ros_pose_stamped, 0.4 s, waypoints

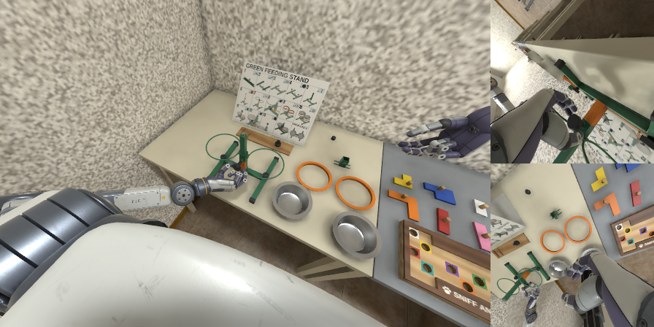R 559 -224 1186, -32 88 -34, 12 -32 -94, 32, tips 15 23 124, 24 70 126, 7 70 125, -10 40 66, -21 39 60. L 447 217 945, 100 -4 -1, 4 93 36, 38, tips 15 -20 124, 24 -73 125, 7 -73 125, -10 -40 66, -22 -39 59. Base. Head 24 54. Camera 116 30 1495, 54 24 -81, 41 -91 0
right_pose: {position: {x: 0.5591, y: -0.2243, z: 1.1863}, orientation: {x: -0.807, y: -0.143, z: 0.100, w: 0.564}}
right_gripper: {position: 0.0318}
right_thumb: {thumb_x: 0.0146, thumb_y: 0.0234, thumb_z: 0.1243}
right_index: {index_x: 0.0240, index_y: 0.0703, index_z: 0.1256}
right_middle: {middle_x: 0.0065, middle_y: 0.0701, middle_z: 0.1248}
right_ring: {ring_x: -0.0098, ring_y: 0.0401, ring_z: 0.0656}
right_little: {little_x: -0.0214, little_y: 0.0392, little_z: 0.0597}
left_pose: {position: {x: 0.4474, y: 0.2168, z: 0.9452}, orientation: {x: 0.145, y: 0.694, z: 0.113, w: 0.696}}
left_gripper: {position: 0.0379}
left_thumb: {thumb_x: 0.0148, thumb_y: -0.0203, thumb_z: 0.1243}
left_index: {index_x: 0.0240, index_y: -0.0730, index_z: 0.1252}
left_middle: {middle_x: 0.0067, middle_y: -0.0733, middle_z: 0.1252}
left_ring: {ring_x: -0.0098, ring_y: -0.0403, ring_z: 0.0660}
left_little: {little_x: -0.0217, little_y: -0.0390, little_z: 0.0592}
base: {forward: 0.0000, left: 0.0000, turn_left: 0.000}
head: {pan: 0.423, tilt: 0.938}

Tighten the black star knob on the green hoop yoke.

right_pose: {position: {x: 0.5600, y: -0.2244, z: 1.1856}, orientation: {x: -0.807, y: -0.143, z: 0.101, w: 0.564}}
right_gripper: {position: 0.0321}
right_thumb: {thumb_x: 0.0147, thumb_y: 0.0235, thumb_z: 0.1244}
right_index: {index_x: 0.0240, index_y: 0.0708, index_z: 0.1256}
right_ring: {ring_x: -0.0099, ring_y: 0.0399, ring_z: 0.0659}
right_little: {little_x: -0.0212, little_y: 0.0393, little_z: 0.0598}
left_pose: {position: {x: 0.4486, y: 0.2157, z: 0.9465}, orientation: {x: 0.074, y: 0.704, z: 0.039, w: 0.705}}
left_gripper: {position: 0.0377}
left_thumb: {thumb_x: 0.0146, thumb_y: -0.0202, thumb_z: 0.1243}
left_index: {index_x: 0.0232, index_y: -0.0731, index_z: 0.1253}
left_middle: {middle_x: 0.0067, middle_y: -0.0728, middle_z: 0.1253}
left_ring: {ring_x: -0.0099, ring_y: -0.0403, ring_z: 0.0653}
left_little: {little_x: -0.0212, little_y: -0.0393, little_z: 0.0591}
base: {forward: 0.0000, left: -0.0001, turn_left: 0.000}
